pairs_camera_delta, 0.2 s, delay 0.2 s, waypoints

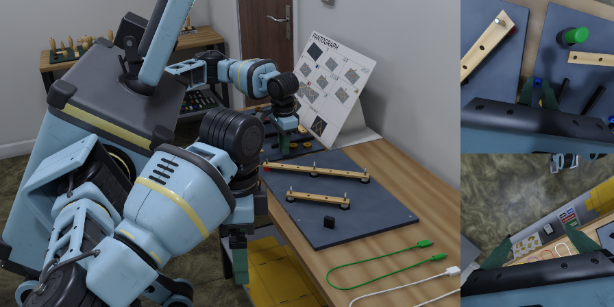R 19 156 784, 8 88 47, 3 -48 88, 110. L 166 -13 1503, 7 88 48, -30 -44 85, 17. Base. Camera 744, -8 -87 -48

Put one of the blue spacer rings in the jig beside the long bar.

R: position x=+0 y=+0 z=+0 rotation rx=+0.4 ry=-0.1 rz=+0.1 | L: position x=-23 y=-31 z=-52 rotation rx=-0.3 ry=+0.2 rz=-0.4 grip=-17 | base forward=+0 left=+0 turn_left=+0.0
